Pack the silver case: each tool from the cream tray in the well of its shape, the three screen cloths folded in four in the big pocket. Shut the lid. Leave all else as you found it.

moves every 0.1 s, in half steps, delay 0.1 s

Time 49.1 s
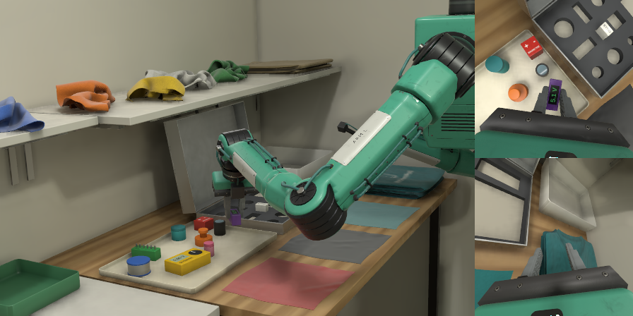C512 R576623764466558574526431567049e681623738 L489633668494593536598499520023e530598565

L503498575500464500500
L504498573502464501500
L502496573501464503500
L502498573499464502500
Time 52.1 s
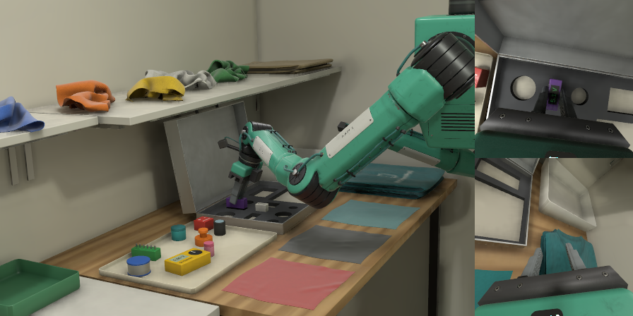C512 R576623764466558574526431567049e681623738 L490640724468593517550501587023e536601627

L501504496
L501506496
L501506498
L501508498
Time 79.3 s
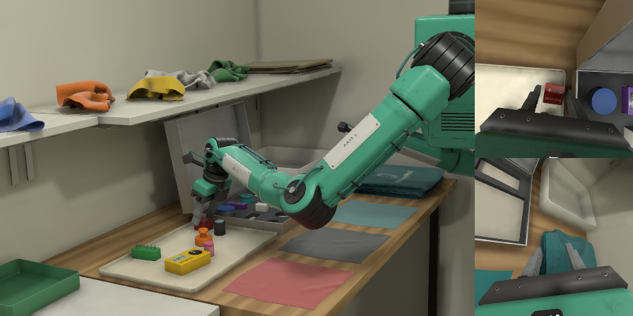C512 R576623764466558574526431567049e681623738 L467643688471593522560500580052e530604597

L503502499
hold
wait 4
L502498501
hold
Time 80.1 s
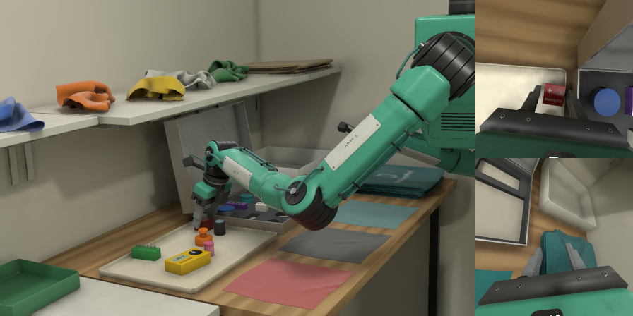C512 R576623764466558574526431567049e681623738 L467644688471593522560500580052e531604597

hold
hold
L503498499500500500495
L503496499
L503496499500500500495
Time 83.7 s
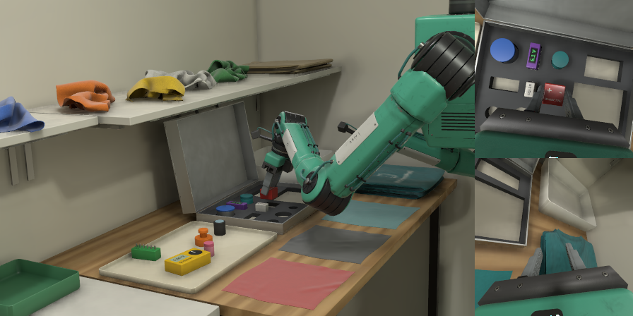C512 R576623764466558574526431567049e681623738 L514635728468593517549501587039e544607629

L504520499
L503514499
L501506498
L501500498
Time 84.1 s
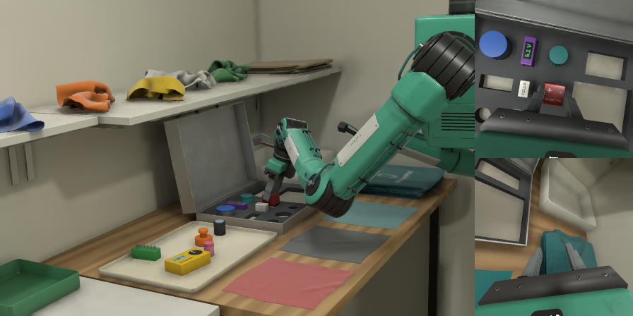C512 R576623764466558574526431567049e681623738 L515640729469593517549500587039e546608630

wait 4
L499498496
hold
hold
hold
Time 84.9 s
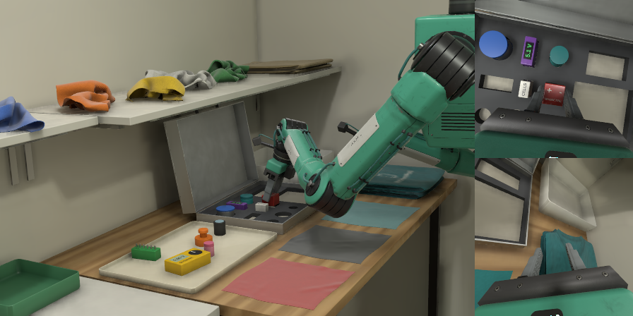C512 R576623764466558574526431567049e681623738 L515640728469593517549500587039e546608629

hold
L501498498
L499500497
L501502498
L501504496
L501506498
L501506498
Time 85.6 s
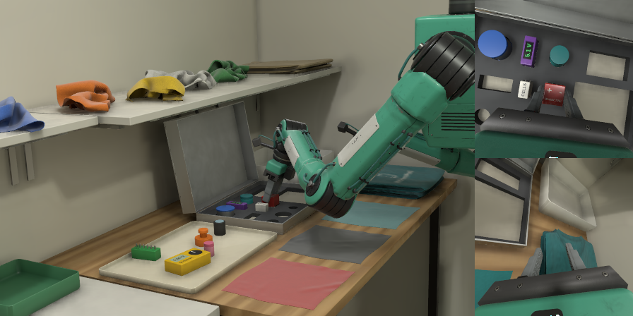C512 R576623764466558574526431567049e681623738 L515641728469593517549500587039e546608629

L501506498
L501506496
L501506496
L501504498
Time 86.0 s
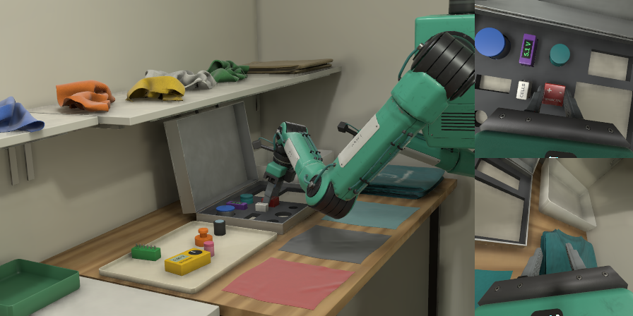C512 R576623764466558574526431567049e681623738 L515643728469593517549500587039e547609629

L501504498
L501502498
L501504496
hold
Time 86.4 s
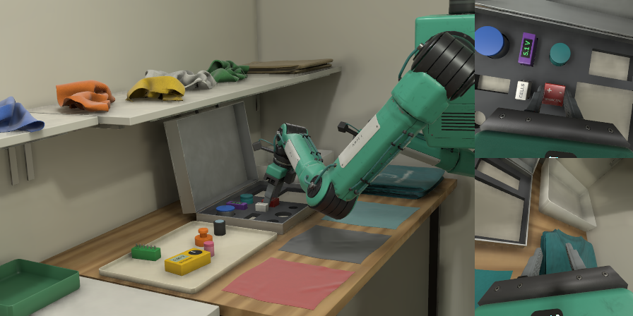C512 R576623764466558574526431567049e681623738 L515643728468593518549500587039e547609629

L501498498500500500500
hold
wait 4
L501498496500500500511
hold
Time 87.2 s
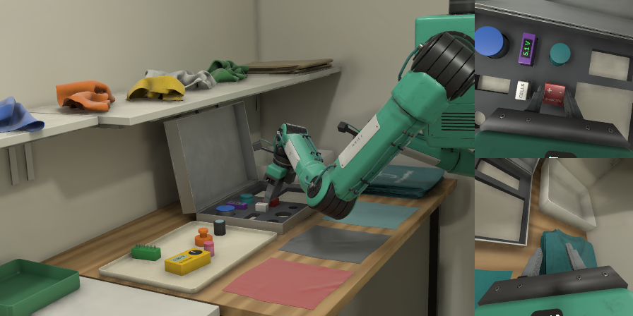C512 R576623764466558574526431567049e681623738 L515643728468593518549500587041e547609629

hold
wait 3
L501494498
L501490498
L503478499
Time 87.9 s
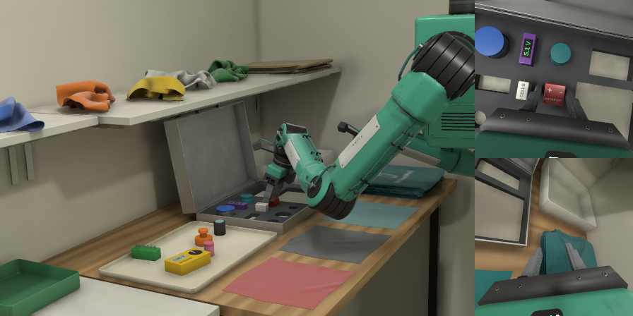C512 R576623764466558574526431567049e681623738 L515643728468593518549500587050e547609629

L501468498
L496462492
L489464483
L473470467
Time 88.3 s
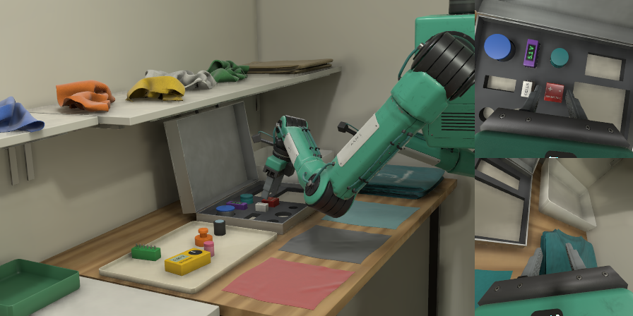C512 R576623764466558574526431567049e681623738 L514636728468593518549500587050e546608629

L461478454500498500500
L450486442
L445490434500498500497
L439496425500498500497
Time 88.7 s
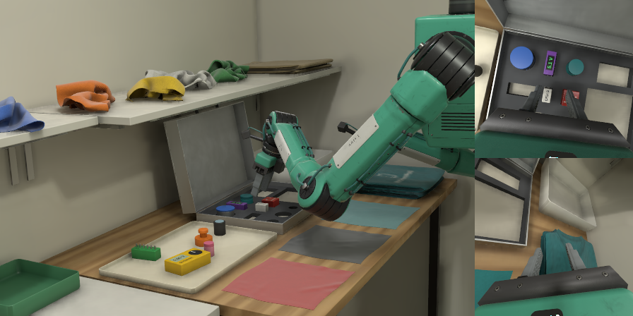C512 R576623764465558574526431567049e681623738 L505632718468593517548500588050e542608623

L436498424500498500500e471496437
L433498421
L433496421500498500500
L433498421500496500500
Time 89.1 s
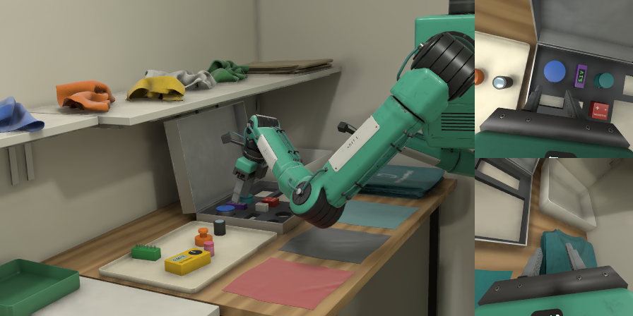C512 R576623764466558574526431567049e681623738 L489632699468593517547500588047e535607606

L433498421
L434498422
L433498421499498502497
L433498421
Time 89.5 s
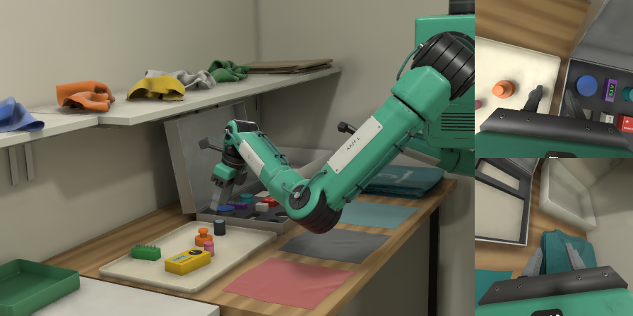C512 R576623764466558574526431567049e681623738 L474632683467593516545500589044e532606594

L433498421500498500500e483482447
L433498421500496500500e484480450
L434496423
L433496421502498501500
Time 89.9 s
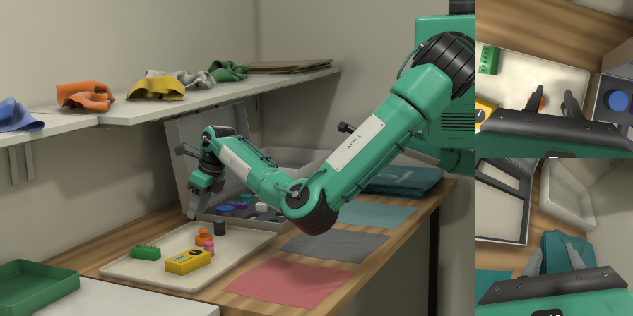C512 R576623764466558574526431567049e681623738 L462632668467593516544500590044e529603585

L434496423502498501497
L433498421
L436500424499498502500
L441504428499496502500
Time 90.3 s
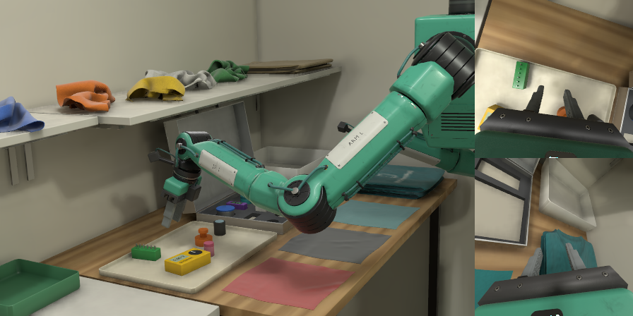C512 R576623764466558574526431567049e681623738 L447632651467593516543499590041e527599577

L448508437
L457514449
L467522463
L481528476
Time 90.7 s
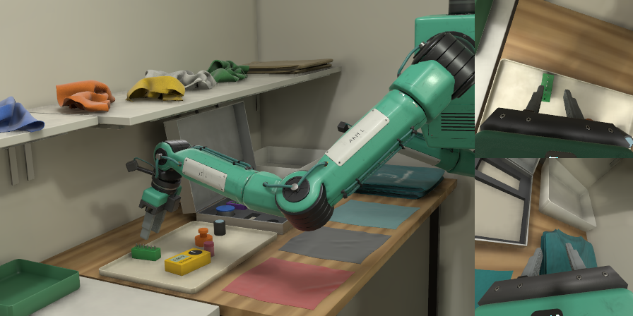C512 R576623764466558574526431567049e681623738 L436635639467593516542500591041e526596572

L491532488
L499530496
L501528498
L502518501
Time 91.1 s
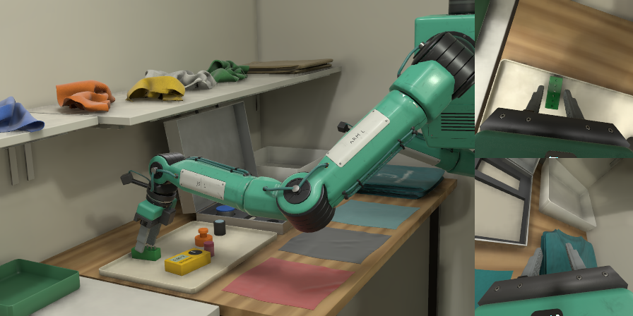C512 R576623764466558574526431567049e681623738 L434643636466593515541500591041e527597572

L502510501
hold
hold
hold
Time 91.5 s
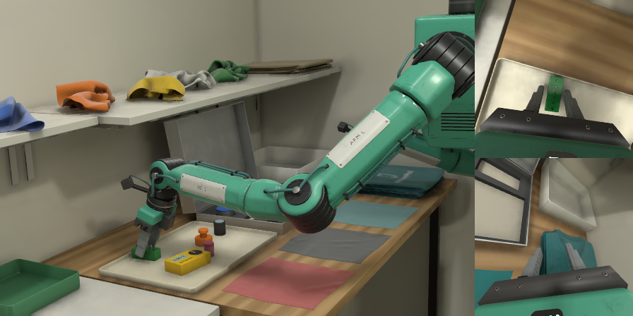C512 R576623764466558574526431567049e681623738 L434645636466593515541500591041e527597573

hold
hold
L504498501
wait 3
L502498501500500500495
hold
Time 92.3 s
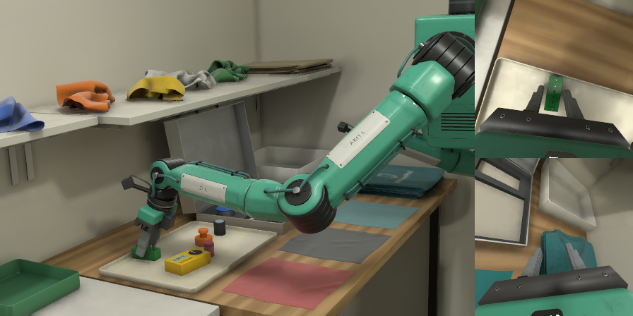C512 R576623764466558574526431567049e681623738 L434645637466593515541500591036e527597573

L502496501500500500495
hold
L502498501500500500495
hold
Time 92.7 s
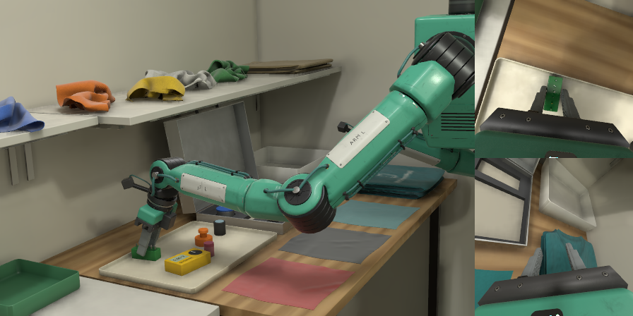C512 R576623764466558574526431567049e681623738 L434644637466593515541500591027e527597573

L503498499500500500495
hold
L503498499500500500495
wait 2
L500496500
L500490500
L502476501
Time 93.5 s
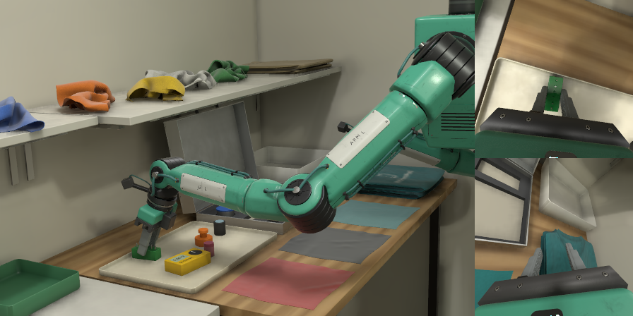C512 R576623764466558574526431567049e681623738 L434644637467593515541500591027e527597573

L504464499
L509458505500504500500
L516458514500508500500
L528466529500516500500
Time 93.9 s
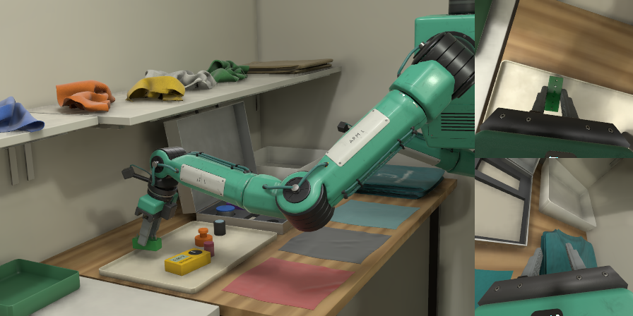C512 R576623764466558574526431567049e681623738 L435636638467593516544500590027e526596572

L541474540500526500500e497496497
L547484546500532500500e499498497
L547490546500534500500
L547494546500534500500
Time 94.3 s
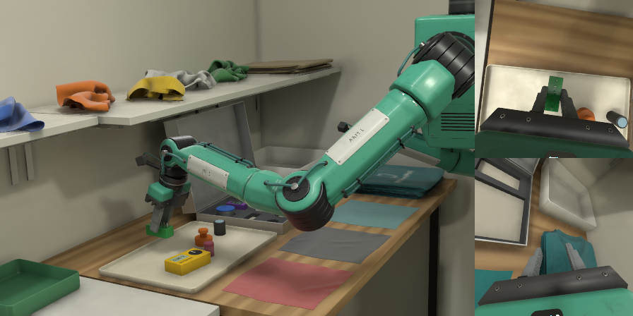C512 R576623764466558574526431567049e681623738 L443633646470593522560500580027e526595571

L548496545500534500500
L546498544500534500500
L546498544500534500500
L544500543498534499500
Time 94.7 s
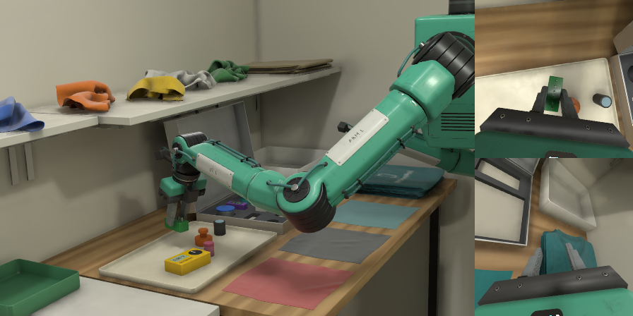C512 R576623764466558574526431567049e681623738 L453632656477593529578500562027e526596572

L546498544499536502500
L546496544500534500500
L547498542500534500500
L545498541500534500500
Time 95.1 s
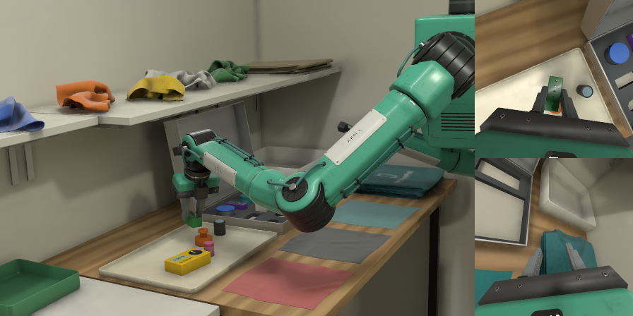C512 R576623764466558574526431567049e681623738 L462632666485593533591501540027e526597574

L547498542500534500500
L547498542500534500500
L547498542498534499500
L545498539498534499500
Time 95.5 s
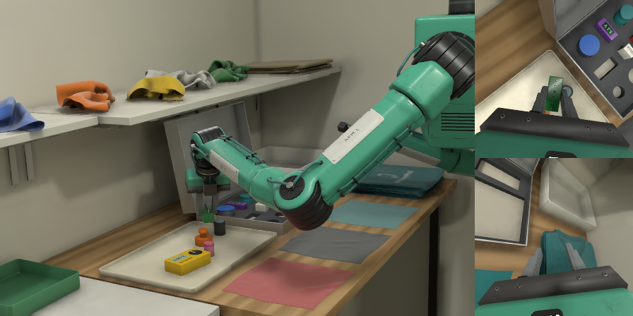C512 R576623764466558574526431567049e681623738 L472633675494593536599501516027e526597578

L547498542500534500500
L547498542500534500500
L547498540500536500500
L545498539500536500500
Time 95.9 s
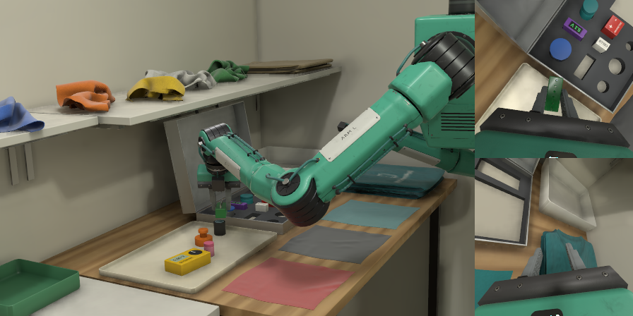C512 R576623764466558574526431567049e681623738 L482632684503593536599501490027e525597583

L545498539500534500500
L547498540500532500500
L545498539500530500500
L545502539500526500500
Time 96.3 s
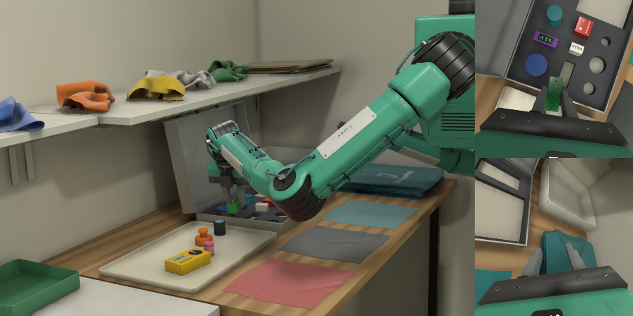C512 R576623764466558574526431567049e681623738 L493633694513593533593501463027e524596592

L542506538499522502500
L532512528500514500500
L521518518500508500500
L512522508
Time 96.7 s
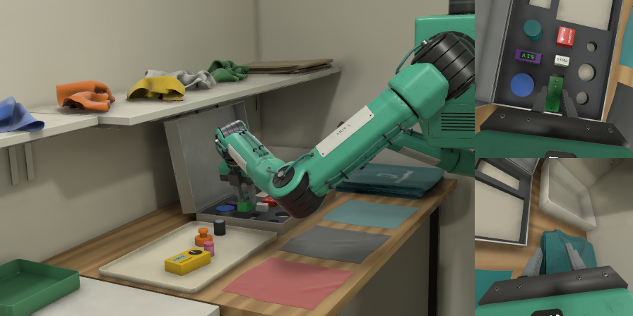C512 R576623764466558574526431567049e681623738 L499636700516594531588501452027e524597598

L506520502
L503514499
L501506496
hold
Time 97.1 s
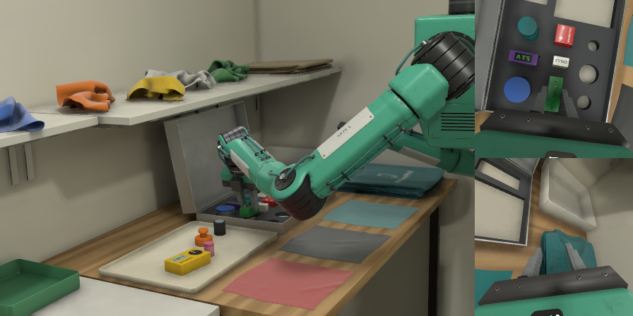C512 R576623764466558574526431567049e681623738 L500639701516594531588501452027e525598598

L501498498
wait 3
L505500498503502499500
L509504499504502495500
L507506498
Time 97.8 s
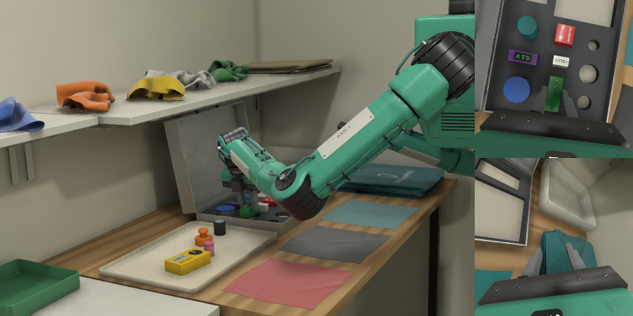C512 R576623764466558574526431567049e681623738 L500639701517593532587501451027e526599598

L503504499501500498500
L503504499
L503506499
L501506498
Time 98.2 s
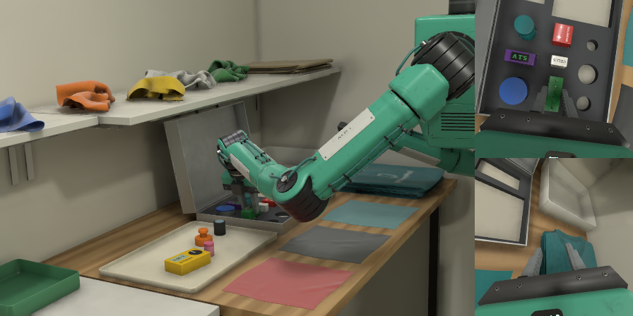C512 R576623764466558574526431567049e681623738 L501641701519593533587499451027e526599598

L501506498
L503506499
L503506499
L501504498
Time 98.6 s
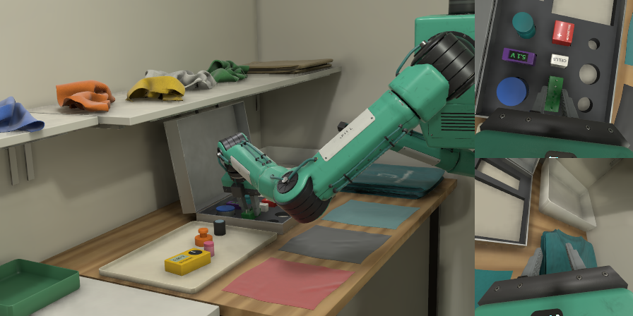C512 R576623764466558574526431567049e681623738 L501643701519593533587499451027e527600598

L501504498
hold
L503502499
hold
L501498498
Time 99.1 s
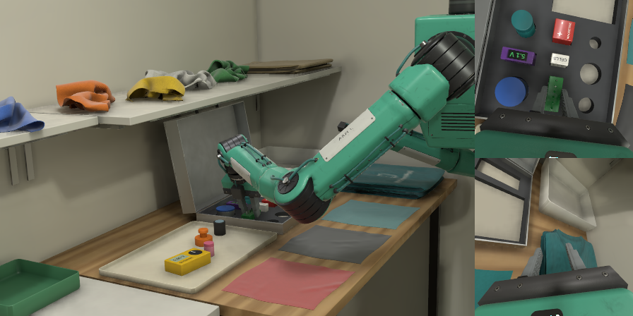C512 R576623764466558574526431567049e681623738 L501644701519593533587499451027e527600598

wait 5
L503498499500500500510
hold
hold
hold
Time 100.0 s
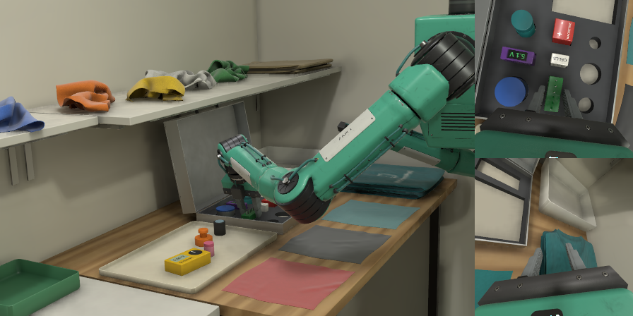C512 R576623764466558574526431567049e681623738 L501644701519593532587499451037e527600598

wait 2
L501496498
L501490498
L501478498
L501468498
L498462493500498500500
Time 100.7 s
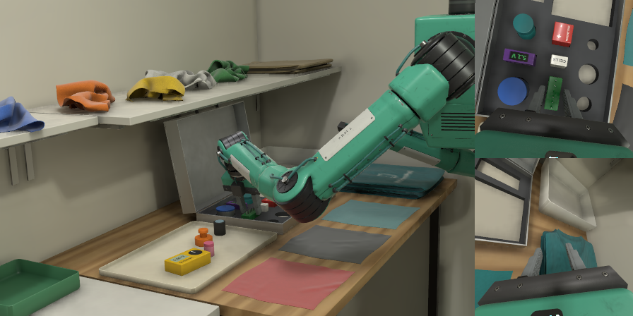C512 R576623764466558574526431567049e681623738 L501641701519593533587499451037e526600598

L492460487500492500500
L480466472500484500500
L470474460500476500500
L466486452500470500500
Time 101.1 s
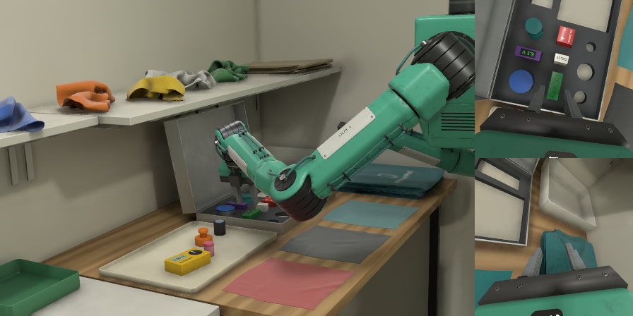C512 R576623764466558574526431567049e681623738 L498633697516593534591499458037e525598595

L465494449500468500500
L463498449500466500500
L464498451500466500500
L462498451500466500500
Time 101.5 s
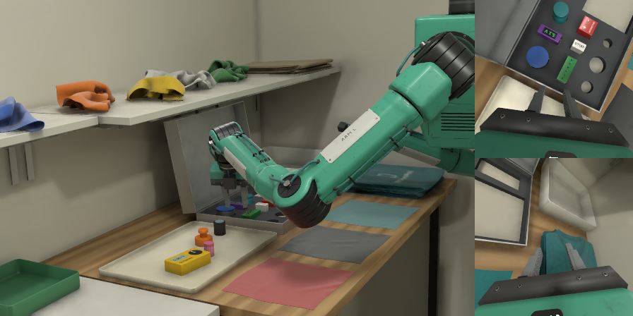C512 R576623764466558574526431567049e681623738 L490632686508593537598499482037e526598585

L462498451500466500503
L462498451500466500500
L464498451500466500500
L465498449500464500500
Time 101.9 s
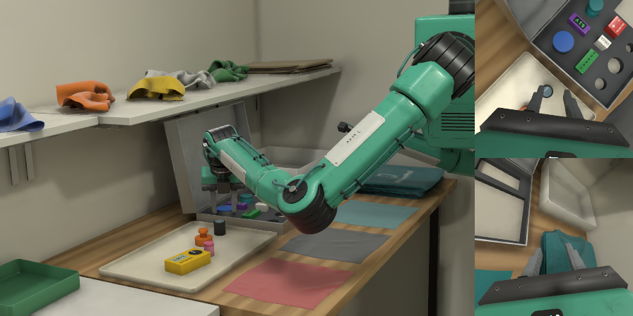C512 R576623764466558574526431567049e681623738 L481632676498593537600499508040e527599577

L463498449499466502500
L463500449499466502500
L465502449500468500500
L469508455500474500500
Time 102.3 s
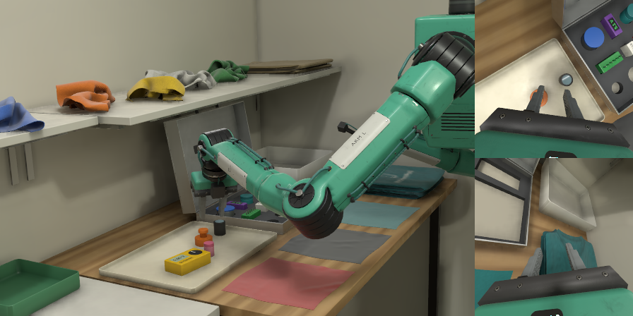C512 R576623764466558574526431567049e681623738 L472633664488593535593499536040e530600569

L473514463500482500500
L483524475500490500500
L494530487
L499532496
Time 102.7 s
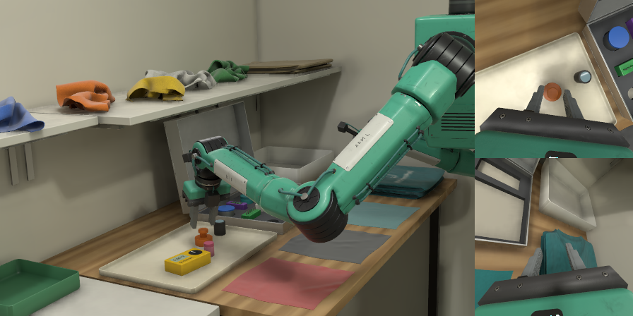C512 R576623764466558574526431567049e681623738 L468638658485593534590499544040e532600566

L501526498
L502518501
L502510501
hold
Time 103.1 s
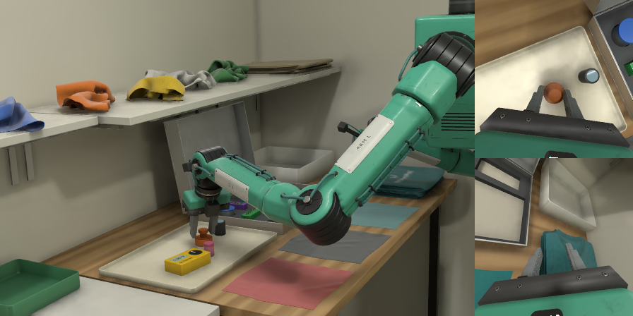C512 R576623764466558574526431567049e681623738 L468642658485593533590499543040e533602566

hold
hold
L504498499500500500495
hold
L503498499500500500495
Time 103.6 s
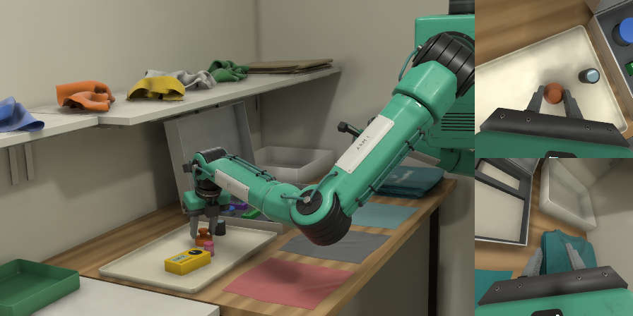C512 R576623764466558574526431567049e681623738 L468642658485593533590499543035e533602566

hold
L502498501500500500495
hold
L502498501502500501495
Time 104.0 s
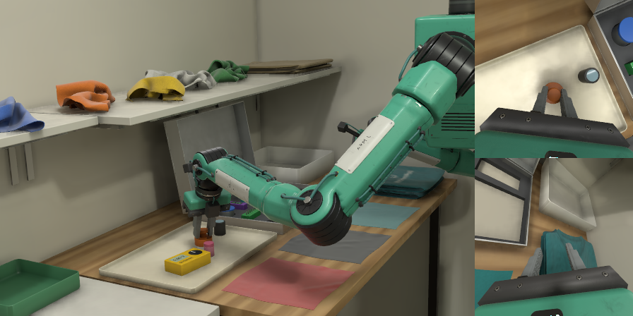C512 R576623764466558574526431567049e681623738 L468642658485593533590499543025e533602566

hold
L501498498500500500495
hold
L502498501499500502504
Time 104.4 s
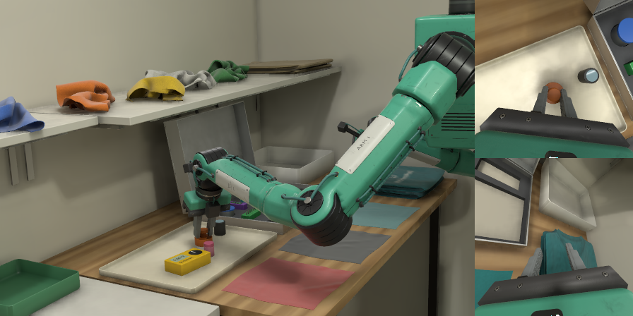C512 R576623764466558574526431567049e681623738 L468642658485593534590499543024e533602566

hold
hold
L501496498
L501490498
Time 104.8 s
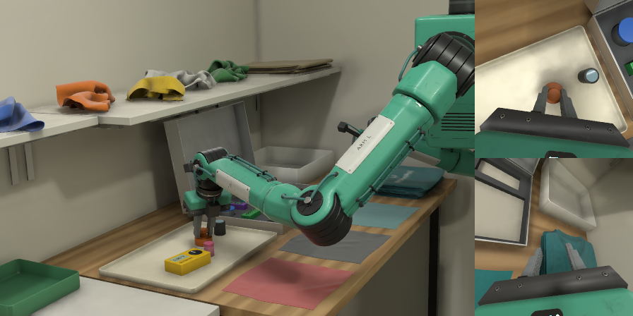C512 R576623764466558574526431567049e681623738 L468642658484593534590500543024e533602566

L503478499
L504468499
L508460503
L513458511500498500500
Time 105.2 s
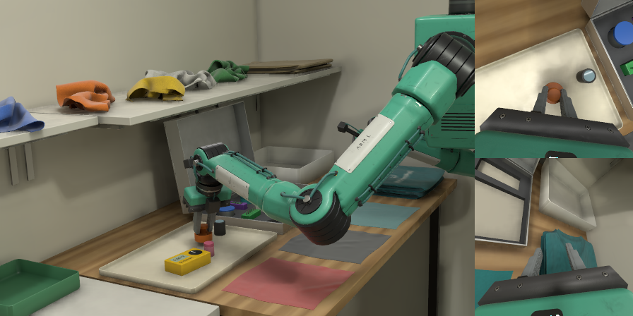C512 R576623764466558574526431567049e681623738 L469639658484593534590500544024e532601566

L528464523500496500500
L546472538500494500500
L561484549500492500500
L569492556500490500500
